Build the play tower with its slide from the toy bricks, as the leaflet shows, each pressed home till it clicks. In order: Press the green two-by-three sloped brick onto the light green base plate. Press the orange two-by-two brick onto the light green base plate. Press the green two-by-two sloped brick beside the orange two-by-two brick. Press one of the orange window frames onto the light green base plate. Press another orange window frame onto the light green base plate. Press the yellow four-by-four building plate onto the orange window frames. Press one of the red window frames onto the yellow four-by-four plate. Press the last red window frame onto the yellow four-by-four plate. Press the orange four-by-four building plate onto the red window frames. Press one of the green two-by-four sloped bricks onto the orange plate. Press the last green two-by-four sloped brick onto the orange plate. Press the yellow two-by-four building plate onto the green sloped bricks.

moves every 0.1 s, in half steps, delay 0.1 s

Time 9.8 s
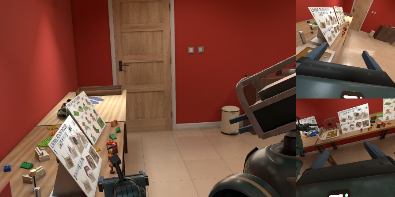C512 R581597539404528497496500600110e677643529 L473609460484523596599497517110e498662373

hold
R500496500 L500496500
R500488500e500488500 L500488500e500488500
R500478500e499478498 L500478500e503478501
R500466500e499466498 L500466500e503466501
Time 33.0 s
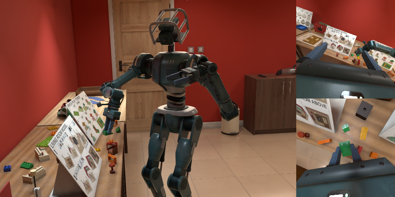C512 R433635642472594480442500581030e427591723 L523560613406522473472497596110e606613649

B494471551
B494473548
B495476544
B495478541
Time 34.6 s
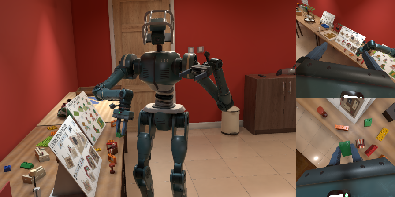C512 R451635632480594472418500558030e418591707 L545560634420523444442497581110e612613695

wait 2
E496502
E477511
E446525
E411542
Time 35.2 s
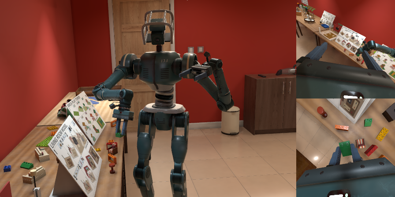C512 R451635632480594472418500558030e418591707 L545560634420523444442497581110e612613695

E384554
E372560
E378557
E403546
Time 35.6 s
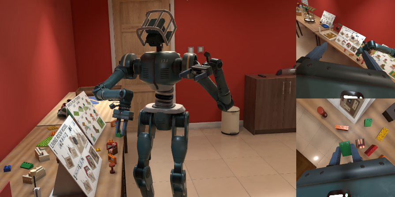C512 R451635632480594472418500558030e418591707 L545560634420523444442497581110e612613695

E439529
hold
hold
hold
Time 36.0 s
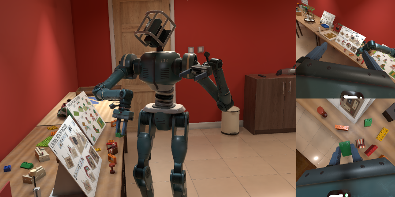C512 R451635632480594472418500558030e418591707 L545560634420523444442497581110e612613695

hold
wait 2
B500500501
B500498511
B501495528
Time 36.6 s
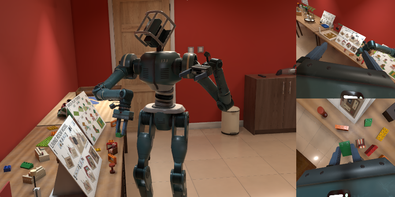C512 R451635632481594472418500557030e418591707 L546560634420523444442497581110e612613695

B502492545
B502491556
B502490559
B502491552
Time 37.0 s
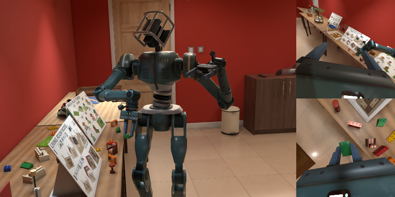C512 R467635624485594470410500544030e424591693 L561560640430523432430497571110e617613711

B501493537
B500497518
hold
hold
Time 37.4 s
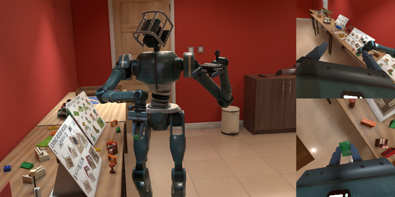C512 R475635621487594469407500538030e427591687 L567560644435522427425497566110e618613719

hold
hold
hold
R500484500
R500464500
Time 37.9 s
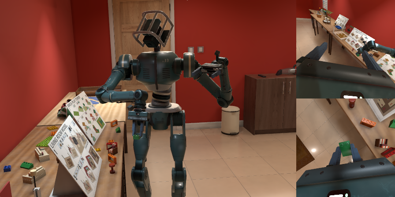C512 R475635621487594469407500538030e426591687 L567560644435523428425497566110e618613718

R499438498500498500500
R496420501
R482406500500498500500
R464404501500498500500
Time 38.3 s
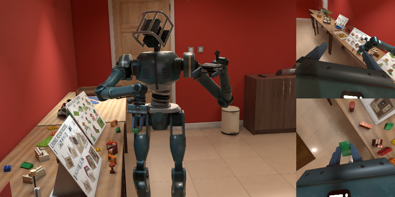C512 R474621621488594468407500537030e425584684 L567560644435523428425497566110e618613718

R433422504501498502500
R407448504501496502500
R390476503
R386492504500498500500
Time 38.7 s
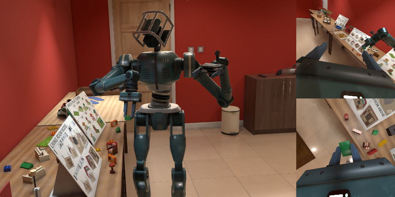C512 R459607622488594468406500535030e413578689 L567560644435522428425497566110e618613718

R387500505500498500500
R385502505500498500500
R385502505500498500500
R386502506
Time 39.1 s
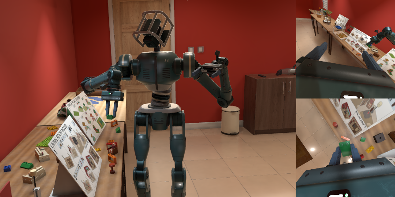C512 R439606623489594468406500533030e402577697 L567560644435523428425497566110e618613718

R387500511500498500500
R385502515
R387502524500498500500
R391502531500496500500
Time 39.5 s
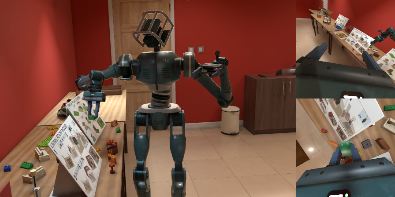C512 R414606625489594467405500532030e391576708 L567560644435523428425497566110e618613718

R394500538
R396500544501498502500
R401500553501498502500
R405502564502498499500
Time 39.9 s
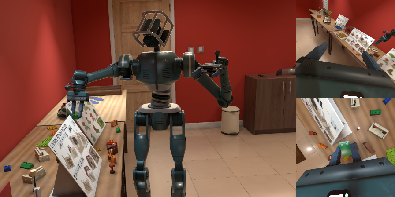C512 R389606634489594467405500530030e381572725 L567560644435523428425497566110e618613718

R411502571
R415502579500498500500
R423502585500496500500
R428500588
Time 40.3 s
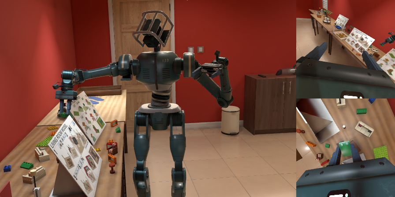C512 R373607647490594467404500529030e377568738 L567560644435523428425497566110e618613718

R435500593502498499500
R438502598502498499500
R442502600500498500500
R447502602500496500500
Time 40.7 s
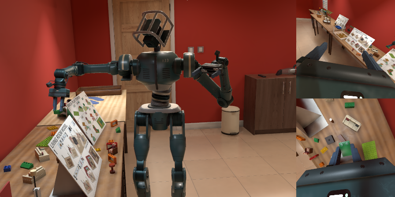C512 R357606669491594467404500527030e376553762 L567560644435523428425497566110e618613718

R447500602e522446573
R447500602502498499500e525458568
R447502602502498499500e527466564
R445508600e525476555
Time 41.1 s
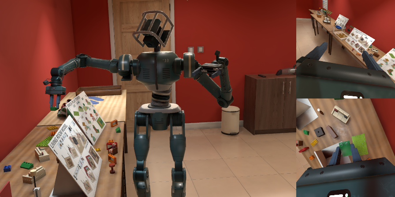C512 R346607690491594467403500525030e381543777 L567560644435523428425497566110e618613718

R450526593500498500500e520486543
R458552581500496500500
R469580557500496500500
R483600532
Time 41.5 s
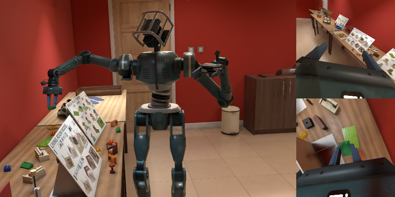C512 R337614709492594466403500523030e384542783 L567560644435522428425497566110e618613718

R495612512500498500500
R501612504
R501610502500498500500
R501604502500496500500
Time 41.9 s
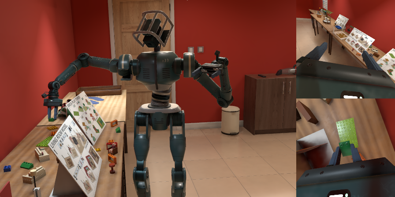C512 R335634711493594466402500522030e381546779 L567560644435523428425497566110e618613718

R503590500
R502574499
R500554500
R500536500
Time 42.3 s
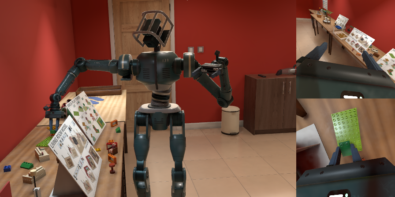C512 R335653711493594466402500520030e378553770 L567560644435523428425497566110e618613718

R501518502
hold
hold
hold
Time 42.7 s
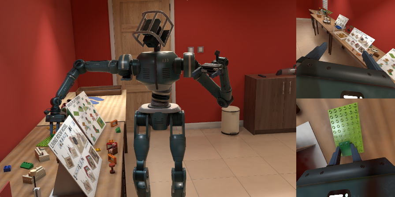C512 R335658711493594466402500520030e377556767 L567560644435523428425497566110e618613718

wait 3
R491500505498502501500
R482500510498506504500
R485502507
R494506502
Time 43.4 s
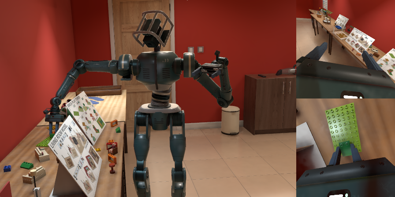C512 R333658713491593466403499523030e377556768 L567560644435523428425497566110e618613718

R499508498
R500510500
R500510500
R500510500
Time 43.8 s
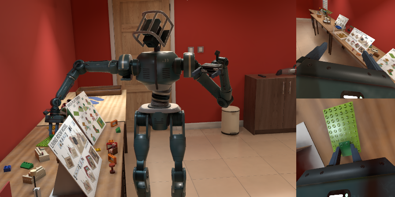C512 R333660713491593466403498523030e377556767 L567560644435523428425497566110e618613718

R500510500
R500514500
R500520500502500499500
R500528500504500499500
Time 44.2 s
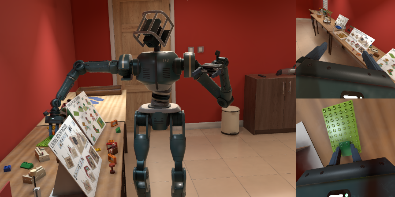C512 R332661713490593465403498523030e376557765 L567560644435522428425497566110e618613719

R500528500503500500500
R501524502501500502500
R501524502500500500500
R500522500500500497500
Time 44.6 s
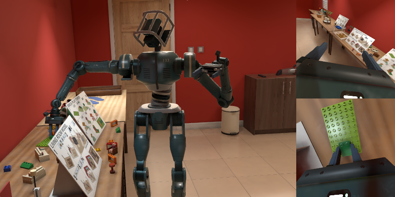C512 R332662713490593465403498523030e376558765 L567560644435522428425497566110e618613719

R500512500
R500502500502500499500
R500500500
hold
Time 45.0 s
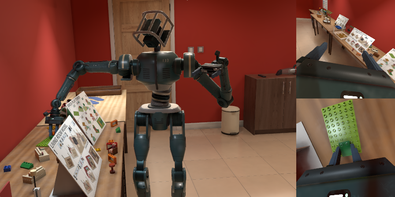C512 R332662713490593465403499523030e377557765 L566560644435523428425497566110e618613718

hold
hold
R500500500
hold
R500500500503500500513
